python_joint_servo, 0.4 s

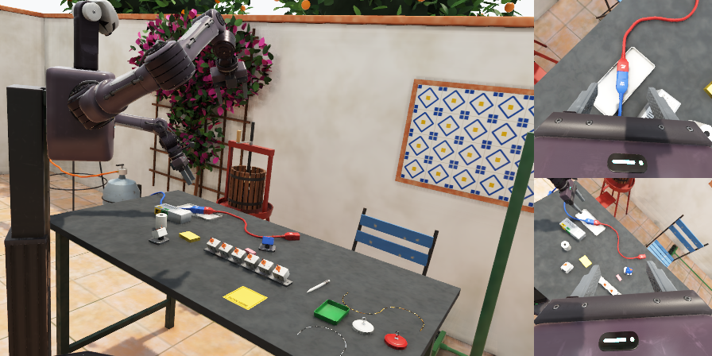R joints 128 50 -88 104 -70 28 -102, 511 -87 588, 38 54 -75, 93 -22 31, 75. L joints -9 70 1 100 -51 -11 -114, 504 413 162, 51 -19 -84, -36 -93 0, 80. Torso joints 856. Base. Camera 69 -1440 660, 40 89 -23, 92 -38 11
right.servo_j([2.237, 0.876, -1.528, 1.812, -1.216, 0.482, -1.781])
right.gripper.move(0.075)
left.servo_j([-0.160, 1.213, 0.009, 1.742, -0.896, -0.186, -1.982])
left.gripper.move(0.080)
torso.move(0.856)
base.move(0.000, 0.000, 0.000)

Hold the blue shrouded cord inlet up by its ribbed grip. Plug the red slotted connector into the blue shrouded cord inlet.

finish()
